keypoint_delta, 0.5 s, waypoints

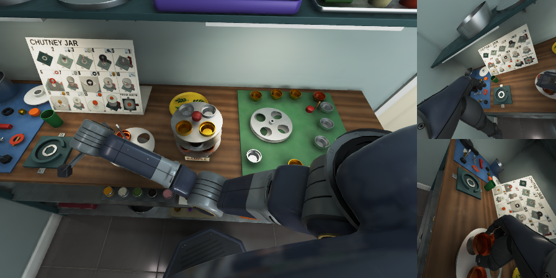R -332 554 319, 12 98 16, -79 0 61, 33, tips 15 13 124, 15 76 125, 6 45 62, -10 43 56, -22 42 50. L -510 263 208, 0 100 0, 38 0 -92, 96, tips 15 12 123, 21 -106 124, 4 -106 125, -13 -107 122, -28 -104 102. Base. Head -22 57. Camera 656, 0 84 54, 100 0 0

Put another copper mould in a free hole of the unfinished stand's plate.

R500513500488499510513499491t500513498i501488498m500499501r500500500l500500500 L500500500500500500500500500 B500500500
